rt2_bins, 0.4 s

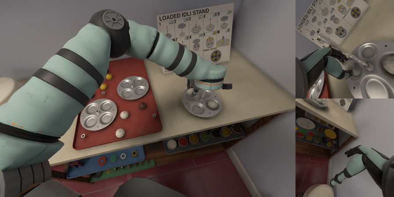R 303 -409 72, -7 7 -100, 100 -2 -7, 81, tips 13 -10 103, 18 89 104, 3 90 105. L 583 9 70, 0 2 -100, -91 -41 0, 29, tips 12 -18 104, 20 -59 105, 5 -59 105. Base. Head 22 41. Camera 178 29 507, 54 28 -79, 36 -93 -8

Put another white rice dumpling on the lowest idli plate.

0 128 128 128 128 128 128 0 128 128 128 128 128 128 128 128 128 127 128 113 128 128 128 211 128 128 128 128 128 128 128 128 128 128 128 128 128 128
